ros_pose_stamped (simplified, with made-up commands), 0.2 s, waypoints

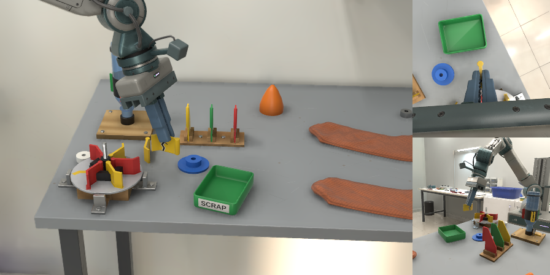R 611 -113 127, 31 -13 -94, -36 -93 0, 3. Camera 751 -1093 678, -6 87 -49, 100 7 0
pose: {position: {x: 0.6113, y: -0.1133, z: 0.1271}, orientation: {x: 0.968, y: -0.182, z: 0.169, w: 0.033}}
gripper: {position: 0.0028}

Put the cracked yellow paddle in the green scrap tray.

pose: {position: {x: 0.6636, y: -0.1200, z: 0.1140}, orientation: {x: 0.956, y: -0.236, z: 0.171, w: 0.043}}
gripper: {position: 0.0003}
